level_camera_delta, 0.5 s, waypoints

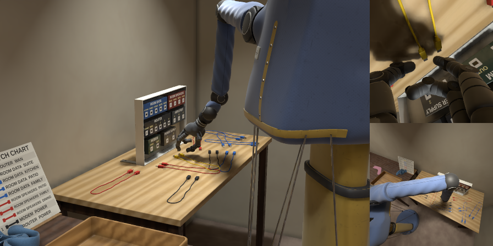R -19 700 2364, -55 78 31, -82 -43 -36, 16, tips 0 -45 172, 15 13 178, -15 -25 119. Base. Camera 1573, 0 23 97, 100 0 0

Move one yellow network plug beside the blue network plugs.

R500500500500500501484t500517498i500501500m500500500 B500500500
